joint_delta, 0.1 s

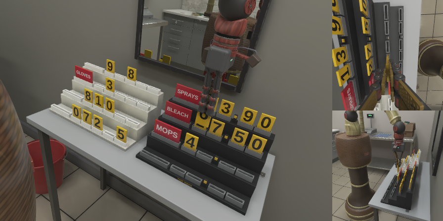R joints 10 31 35 77 2 37 -117, 647 -97 978, 0 2 -100, -96 -26 0, 5. Torso joints 389. Base. Camera 131 -399 1272, 65 58 -49, 71 -69 13

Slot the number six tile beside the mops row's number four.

R519541503472494480486495 B500500500
